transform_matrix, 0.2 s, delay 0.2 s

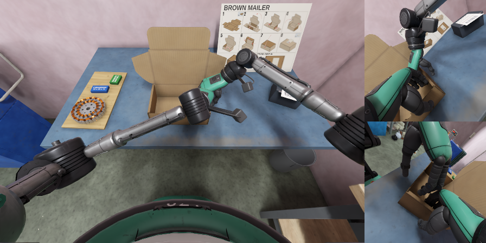R 510 -106 867, 0 0 -100, -4 100 0, 31, tips 15 24 124, 21 70 125, 4 69 125, -13 70 121, -27 72 109. L 429 -79 916, 14 -4 -99, -95 29 -15, 46, tips 15 -17 124, 21 -79 126, 4 -77 125, -13 -77 122, -27 -80 109. Base. Head 0 52. Camera 106 0 1335, 56 0 -83, 0 -100 0
right matrix: -0.999 -0.038 -0.005 0.510 -0.038 0.999 -0.004 -0.106 0.005 -0.004 -1.000 0.867; gripper: 0.031; thumb: 0.015 0.024 0.124; index: 0.021 0.070 0.125; middle: 0.004 0.069 0.125; ring: -0.013 0.070 0.121; little: -0.027 0.072 0.109
left matrix: -0.290 -0.946 0.145 0.429 -0.957 0.287 -0.042 -0.079 -0.002 -0.150 -0.989 0.916; gripper: 0.046; thumb: 0.015 -0.017 0.124; index: 0.021 -0.079 0.126; middle: 0.004 -0.077 0.125; ring: -0.013 -0.077 0.122; little: -0.027 -0.080 0.109
base: 0.000 0.000 0.000
head: 0.000 0.906

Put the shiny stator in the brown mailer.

right matrix: -0.998 0.070 -0.005 0.507 0.069 0.997 0.047 -0.139 0.008 0.046 -0.999 0.946; gripper: 0.042; thumb: 0.015 0.018 0.124; index: 0.021 0.076 0.125; middle: 0.004 0.075 0.125; ring: -0.013 0.076 0.121; little: -0.027 0.077 0.109
left matrix: -0.601 -0.792 0.106 0.447 -0.799 0.597 -0.075 -0.025 -0.004 -0.129 -0.992 0.950; gripper: 0.072; thumb: 0.015 -0.004 0.124; index: 0.021 -0.091 0.125; middle: 0.004 -0.091 0.125; ring: -0.013 -0.090 0.122; little: -0.027 -0.091 0.109
